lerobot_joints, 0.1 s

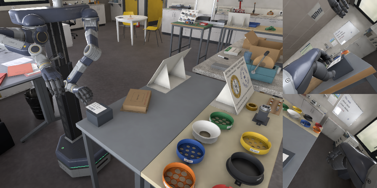R joints 87 100 -103 120 41 -41 71, 475 -352 265, 26 -4 -97, 95 -16 26, 0, tips 14 48 122, 21 52 126, 5 49 125, -12 51 122, -27 53 109. L joints -45 63 -135 63 12 -109 144, 392 -160 83, 81 -6 -59, -59 5 -81, 30, tips 15 -24 125, 21 -69 125, 4 -70 125, -13 -70 121, -27 -72 109. Torso joints 704. Base. Camera 1273 -770 730, -51 70 -50, 81 59 1
{"right_j1.pos": 87.3, "right_j2.pos": 100.4, "right_j3.pos": -103.4, "right_j4.pos": 120.3, "right_j5.pos": 41.4, "right_j6.pos": -41.4, "right_j7.pos": 71.1, "right_grip.pos": 0, "right_thumb_x.pos": 14.0, "right_thumb_y.pos": 48.2, "right_thumb_z.pos": 121.7, "right_index_x.pos": 20.9, "right_index_y.pos": 51.8, "right_index_z.pos": 125.9, "right_middle_x.pos": 4.8, "right_middle_y.pos": 49.3, "right_middle_z.pos": 124.5, "right_ring_x.pos": -12.2, "right_ring_y.pos": 51.0, "right_ring_z.pos": 121.7, "right_little_x.pos": -27.2, "right_little_y.pos": 52.9, "right_little_z.pos": 109.4, "left_j1.pos": -45.1, "left_j2.pos": 63.0, "left_j3.pos": -134.7, "left_j4.pos": 62.6, "left_j5.pos": 12.3, "left_j6.pos": -109.3, "left_j7.pos": 143.6, "left_grip.pos": 32, "left_thumb_x.pos": 15.1, "left_thumb_y.pos": -24.4, "left_thumb_z.pos": 124.5, "left_index_x.pos": 21.1, "left_index_y.pos": -69.5, "left_index_z.pos": 125.0, "left_middle_x.pos": 4.2, "left_middle_y.pos": -69.9, "left_middle_z.pos": 124.9, "left_ring_x.pos": -12.6, "left_ring_y.pos": -69.6, "left_ring_z.pos": 121.2, "left_little_x.pos": -27.2, "left_little_y.pos": -71.8, "left_little_z.pos": 109.1, "t1.pos": 704.4, "forward.pos": 0.0, "left.pos": 0.0, "turn_left.pos": 0.0}

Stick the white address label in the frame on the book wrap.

{"right_j1.pos": 87.2, "right_j2.pos": 100.1, "right_j3.pos": -103.5, "right_j4.pos": 120.2, "right_j5.pos": 41.1, "right_j6.pos": -41.5, "right_j7.pos": 71.2, "right_grip.pos": 0, "right_thumb_x.pos": 18.4, "right_thumb_y.pos": 69.8, "right_thumb_z.pos": 109.8, "right_index_x.pos": 19.3, "right_index_y.pos": 34.8, "right_index_z.pos": 118.3, "right_middle_x.pos": 4.6, "right_middle_y.pos": 42.8, "right_middle_z.pos": 120.9, "right_ring_x.pos": -12.2, "right_ring_y.pos": 51.2, "right_ring_z.pos": 121.7, "right_little_x.pos": -27.1, "right_little_y.pos": 52.9, "right_little_z.pos": 109.4, "left_j1.pos": -43.6, "left_j2.pos": 62.4, "left_j3.pos": -133.9, "left_j4.pos": 61.2, "left_j5.pos": 10.1, "left_j6.pos": -107.6, "left_j7.pos": 142.6, "left_grip.pos": 32, "left_thumb_x.pos": 15.2, "left_thumb_y.pos": -24.4, "left_thumb_z.pos": 124.4, "left_index_x.pos": 21.1, "left_index_y.pos": -68.9, "left_index_z.pos": 124.6, "left_middle_x.pos": 4.2, "left_middle_y.pos": -69.8, "left_middle_z.pos": 124.9, "left_ring_x.pos": -12.7, "left_ring_y.pos": -69.5, "left_ring_z.pos": 121.3, "left_little_x.pos": -27.3, "left_little_y.pos": -72.4, "left_little_z.pos": 109.1, "t1.pos": 705.6, "forward.pos": -0.1, "left.pos": 0.0, "turn_left.pos": 0.0}
